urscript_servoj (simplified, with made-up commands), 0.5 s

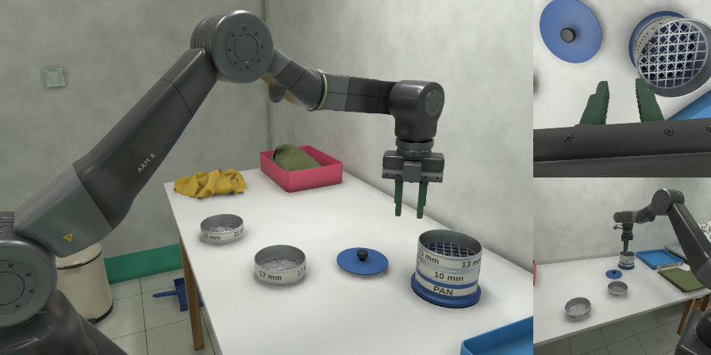R joints 20 60 40 0 80 -39, 695 -297 174, 0 0 -100, 33 -94 0, 30. Torso joints 475. Base. Camera -54 -565 520, 71 62 -33, 64 -76 -5
servoj([0.3439, 1.0546, 0.6918, -0.0014, 1.3933, -0.6783])
rq_move(184)
set_torso([0.475])
set_base([0.000, 0.000, 0.0000])

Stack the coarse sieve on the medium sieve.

servoj([0.1956, 0.8537, 1.1172, -0.0005, 1.1732, -0.5314])
set_base([0.000, 0.000, -0.0001])
